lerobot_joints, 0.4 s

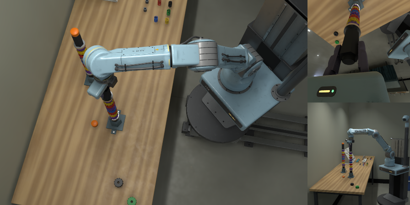R joints 2 38 -37 60 -124 -107 68, 613 -195 1125, 0 0 -100, -92 -39 0, 35. Torso joints 477. Base. Camera 760 268 2211, -21 -27 -94, -80 60 1
{"j1.pos": 1.6, "j2.pos": 37.9, "j3.pos": -36.9, "j4.pos": 59.7, "j5.pos": -124.3, "j6.pos": -107.4, "j7.pos": 68.2, "grip.pos": 49, "t1.pos": 477.0, "forward.pos": 0.0, "left.pos": 0.0, "turn_left.pos": 0.0}

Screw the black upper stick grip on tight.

{"j1.pos": -3.4, "j2.pos": 38.6, "j3.pos": -44.6, "j4.pos": 61.5, "j5.pos": -119.5, "j6.pos": -107.4, "j7.pos": 113.3, "grip.pos": 33, "t1.pos": 477.0, "forward.pos": -0.2, "left.pos": 0.2, "turn_left.pos": 0.0}
